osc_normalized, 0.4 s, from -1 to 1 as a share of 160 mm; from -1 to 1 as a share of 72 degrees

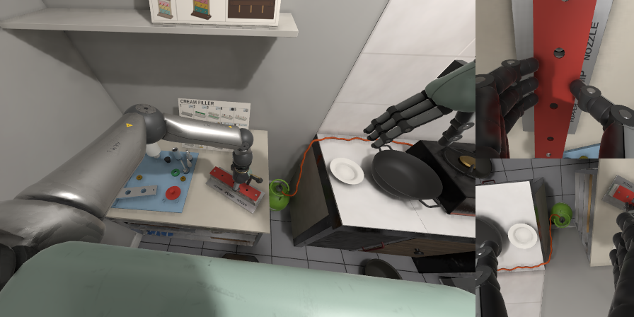R 409 -344 1360, 0 0 -100, 0 100 0, 126, tips 0 -75 145, 23 74 147, 0 74 147, -23 74 147. L 491 26 911, 1 0 -100, -89 45 -1, 34, tips 0 26 144, 23 -26 146, 0 -26 146, -23 -26 147. Base. Camera 129 6 1609, 60 6 -80, 10 -99 0

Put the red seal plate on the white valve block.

[0.000, 0.000, 0.000, 0.000, 0.000, 0.000, -1.00, 0.000, 0.000, 0.000, 0.000, 0.000, 0.000, 0.000, 0.000, 0.000, 0.000, 0.000, 0.000, -0.017, -0.005, -0.057, 0.000, 0.000, 0.000, 0.69, 0.000, 0.000, 0.000, 0.000, 0.000, 0.000, 0.000, 0.000, 0.000, 0.000, 0.000, 0.000, 0.000, 0.000, 0.000]
